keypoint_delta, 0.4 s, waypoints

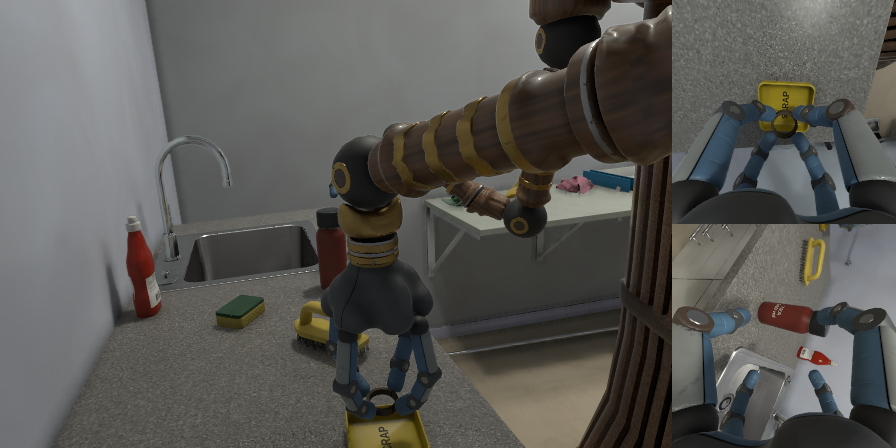R 39 292 1215, -45 54 -72, -80 -60 5, 127, tips 0 -74 179, 73 0 179, 0 73 179, -73 0 179. L 30 372 539, 0 100 0, 63 0 78, 42, tips 0 31 178, 30 0 178, 0 -30 178, -31 0 178. Camera 453, -2 26 96, 100 7 0

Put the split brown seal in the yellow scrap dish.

R500500500500500500500500501t500501500i500500500m500500500r499500500 L500509501497500497502500504t500499500i498500499m500502499r501500499
